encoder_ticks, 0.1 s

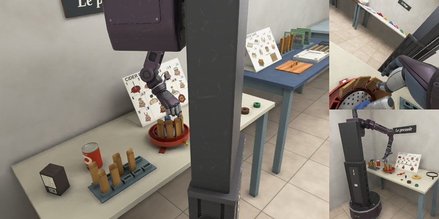R joints 38 66 -109 88 99 -54 -133, 125 -349 145, -12 -12 -99, -85 52 4, 9, tips 13 24 105, 13 54 105, 5 36 62, -8 34 55, -18 33 50. Torso joints 867. Base. Camera -186 537 670, 33 -82 -47, -94 -34 -8
2475,2794,808,3045,3174,1436,529,9,13,24,105,13,54,105,5,36,62,-8,34,55,-18,33,50,867,0,0,2048

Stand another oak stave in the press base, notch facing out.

2501,2834,818,3123,3170,1432,539,9,13,24,105,13,55,105,5,36,62,-8,34,54,-18,34,49,867,0,0,2048
